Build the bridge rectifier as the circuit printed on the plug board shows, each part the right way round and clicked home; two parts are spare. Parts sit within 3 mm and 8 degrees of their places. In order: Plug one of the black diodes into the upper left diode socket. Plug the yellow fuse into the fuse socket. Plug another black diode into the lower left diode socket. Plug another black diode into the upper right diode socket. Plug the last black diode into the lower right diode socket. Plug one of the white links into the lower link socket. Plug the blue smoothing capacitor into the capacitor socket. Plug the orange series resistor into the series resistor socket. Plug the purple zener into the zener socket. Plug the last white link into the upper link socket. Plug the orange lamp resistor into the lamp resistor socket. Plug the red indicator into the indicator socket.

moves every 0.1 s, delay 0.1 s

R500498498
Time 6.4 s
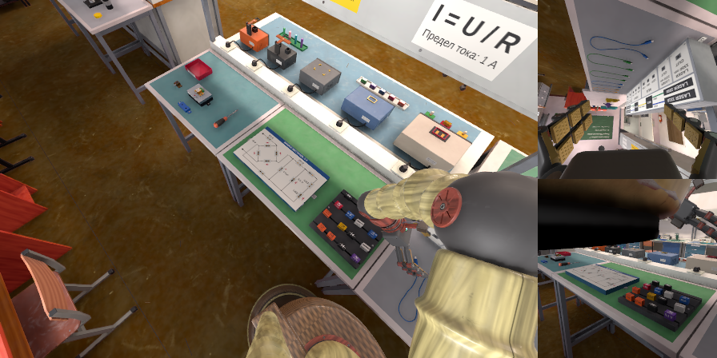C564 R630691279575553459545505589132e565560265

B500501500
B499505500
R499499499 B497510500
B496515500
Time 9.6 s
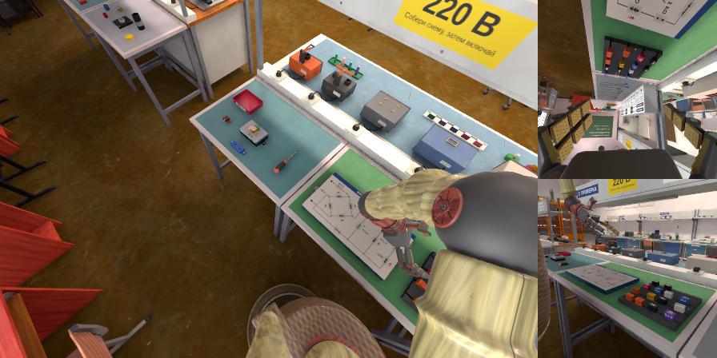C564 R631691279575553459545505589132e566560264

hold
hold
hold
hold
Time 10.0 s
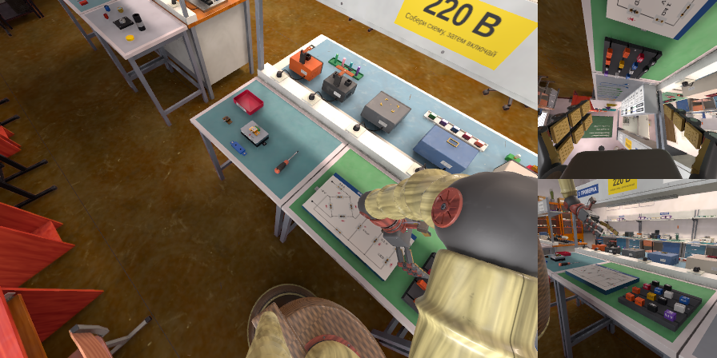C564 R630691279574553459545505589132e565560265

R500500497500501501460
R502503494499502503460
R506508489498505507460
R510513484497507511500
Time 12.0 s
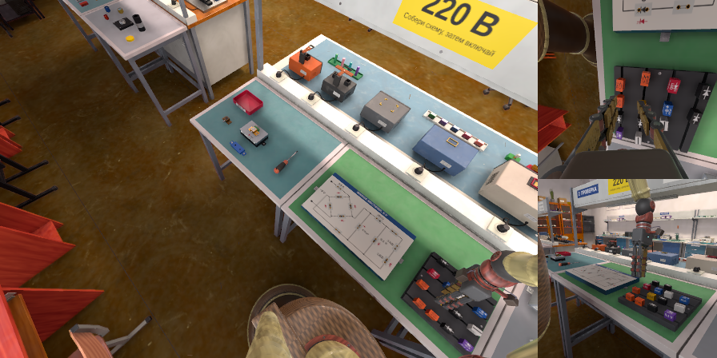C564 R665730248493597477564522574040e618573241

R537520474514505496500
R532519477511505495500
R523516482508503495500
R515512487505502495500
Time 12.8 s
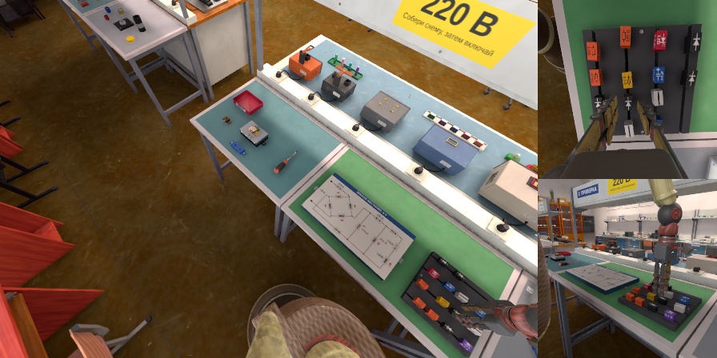C563 R684742235500600500571500571040e632582223

hold
R499498500
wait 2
R498497500
R497496501
hold
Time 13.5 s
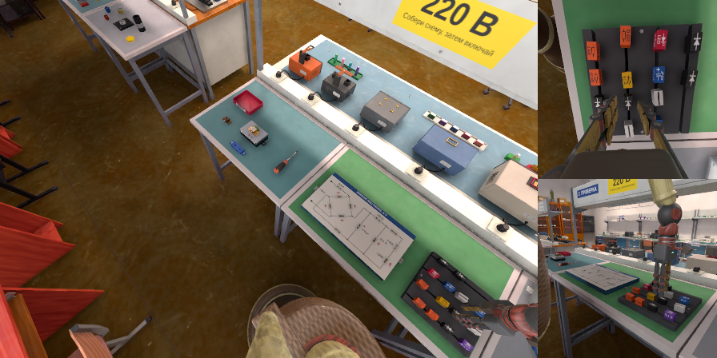C563 R684742235500600500571500571040e632582223

hold
hold
R500500499
R501502498
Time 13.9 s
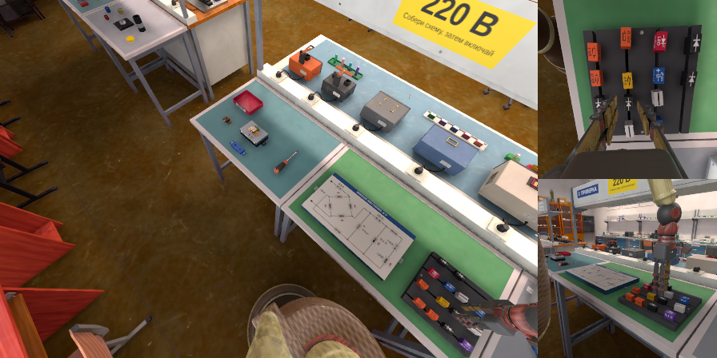C563 R684741235500600500571500571040e631582223

R501505498
R501508498
R500511499
R500513499
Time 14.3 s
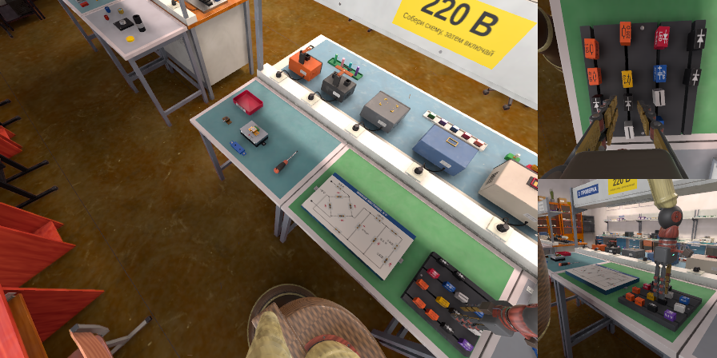C563 R685745235500600500571500571040e633584223

R499512500
R499511500500500500460
R499507500
R498504500
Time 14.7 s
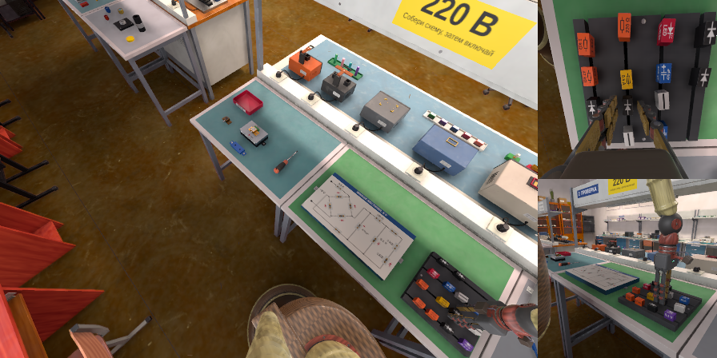C563 R685750235499600500571500571040e635589223

hold
hold
hold
hold
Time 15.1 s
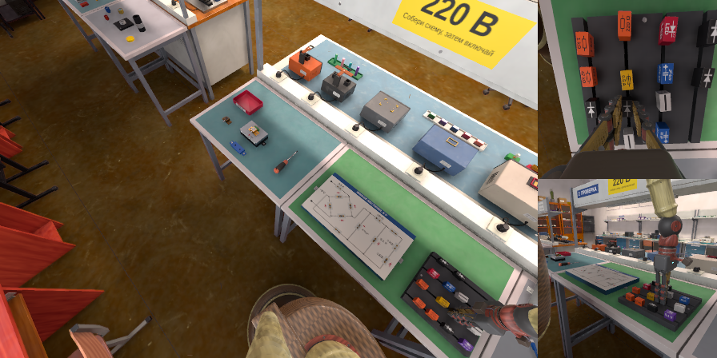C563 R685751235500600500571500571020e636590223

R499493500
R499485500
R499473500
R497465501500502500500
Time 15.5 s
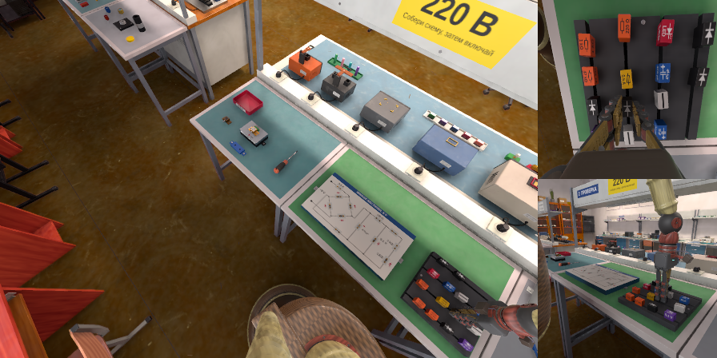C563 R685747234500600500571500571019e634588223

R495464507500506500500
R489471513500511500500
R481482523500516500500
R475490531500519501500
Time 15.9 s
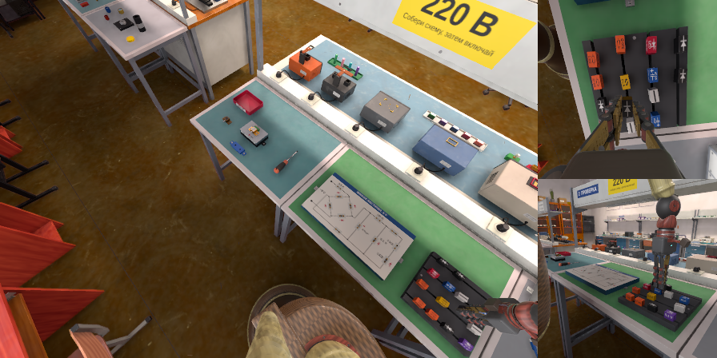C563 R682735238500600500578500562019e629578223

R471495537499520501500
R469497539500520500500
R468499539500520500500
R468498538500520500500
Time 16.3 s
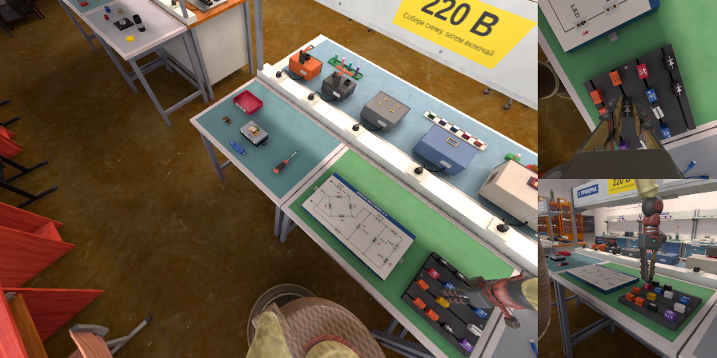C563 R670733253500600499593500537019e622574232

R468498538500520500500
R468498539501520500500
R469498539501520500500
R469499539501520501500
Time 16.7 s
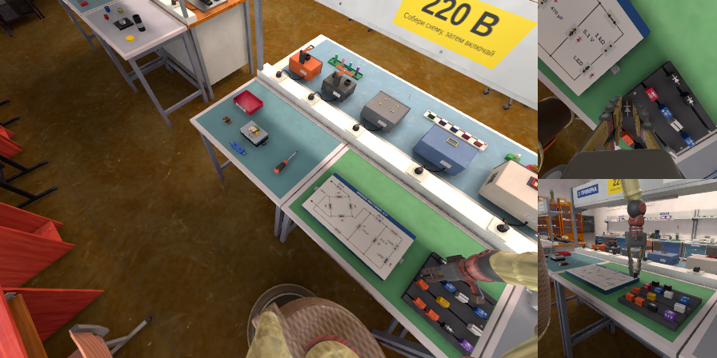C563 R658733269501600499600499509019e615572243

R469500538501520501500
R469499538501520500500
R469498538500520500500
R469498538500520500500
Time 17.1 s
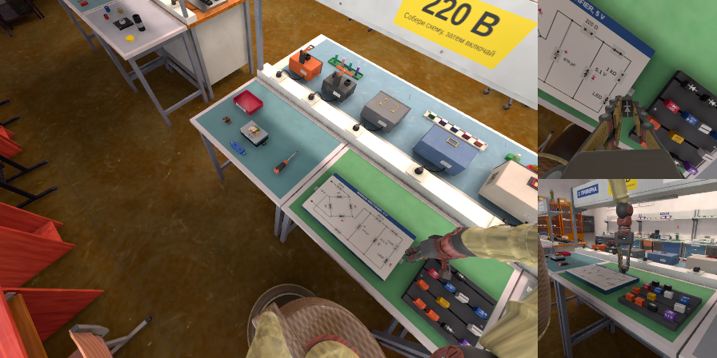C564 R645733286501600500598499480019e608572253

R470498538501520501500
R470499538501520501500
R470499538501520500500
R470499538501520500500
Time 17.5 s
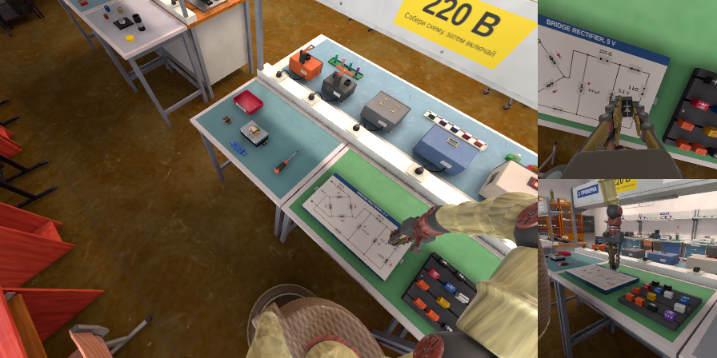C564 R632733302500600499588500453019e599572263

R470498538501520500500
R469498538500520501500
R470498538500520500500
R470498538501520500500
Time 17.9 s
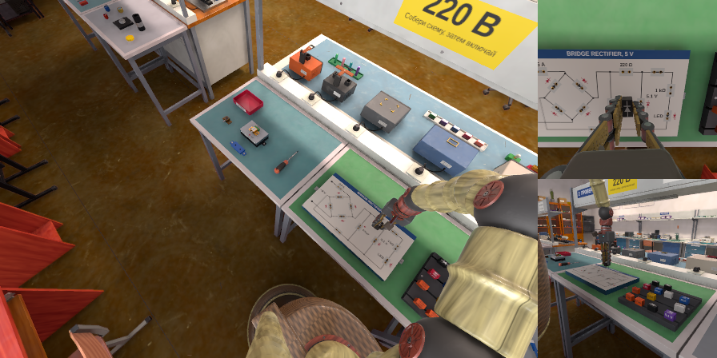C564 R619733318500600499571499430019e591574272

R470498538501520500500
R470498538501520500500
R470499538501520500500
R470498538501520500500
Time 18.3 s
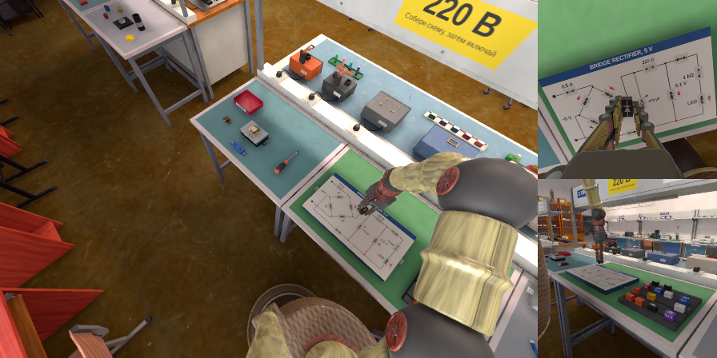C564 R606733334501600499548499412019e582577280

R470500537501520501500
R471502536501520500500
R476508530501520500500
R481513523501519500500
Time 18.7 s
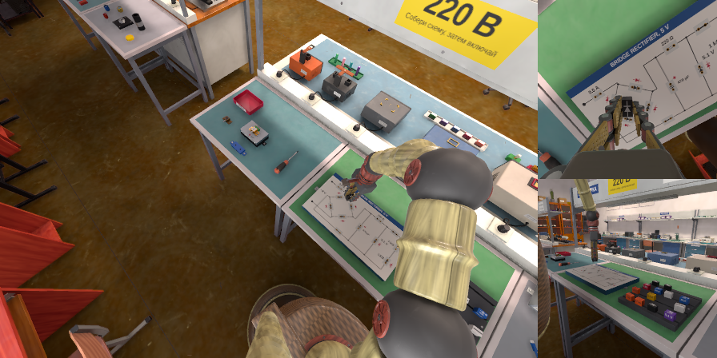C564 R594734350501600499521499402019e574582287

R488517512501516501500
R494516505501512500500
R499510500
R500504499500502500500
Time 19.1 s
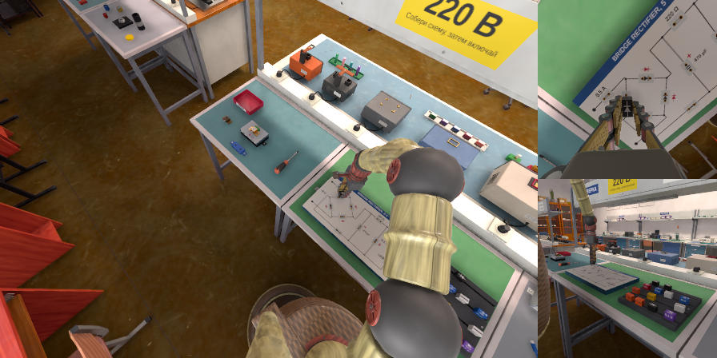C564 R590741355500600500500500400019e571589292

hold
hold
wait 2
R500499498
R501499497
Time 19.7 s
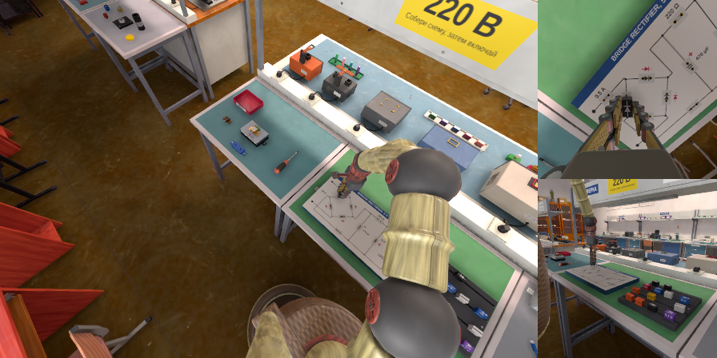C564 R590742355500600500500500400019e571590293

hold
hold
hold
R499499499
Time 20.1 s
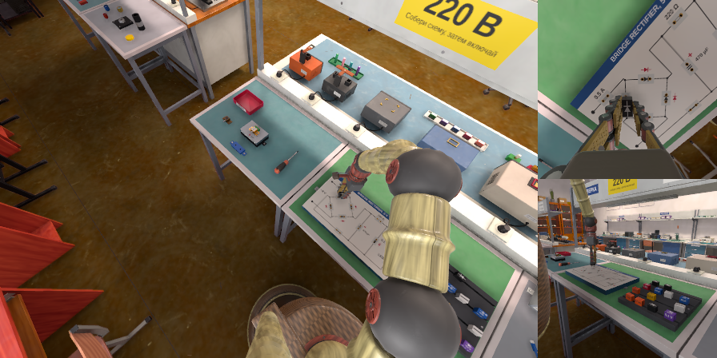C564 R590743355500600500500500400019e571590293

R499502500
R499504500
R499505500
R500505499501500500500
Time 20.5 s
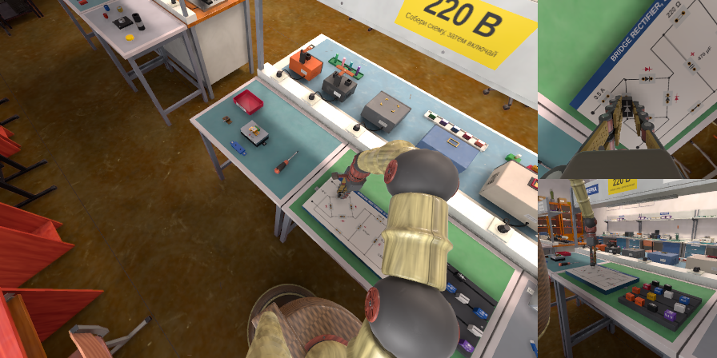C564 R590744355500600499500499400019e571592293

R500506498
R500507498
R499509498
R499512496
